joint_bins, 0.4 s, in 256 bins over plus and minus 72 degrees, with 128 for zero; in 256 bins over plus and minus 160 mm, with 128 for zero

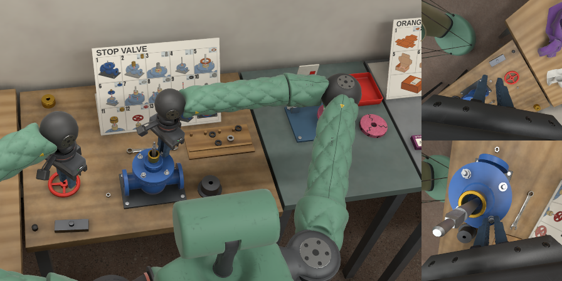R joints 97 36 -93 121 -83 84 -32, 611 -19 926, -3 6 -100, 90 44 0, 12. L joints 142 68 -117 140 -61 91 13, 458 283 1093, 0 0 -100, 81 59 0, 20. Torso joints 554. Base. Camera -459 309 2437, 56 -25 -79, -29 -95 10

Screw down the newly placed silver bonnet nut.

128 128 128 128 128 127 129 62 128 128 128 128 128 128 128 46 128 128 128 128
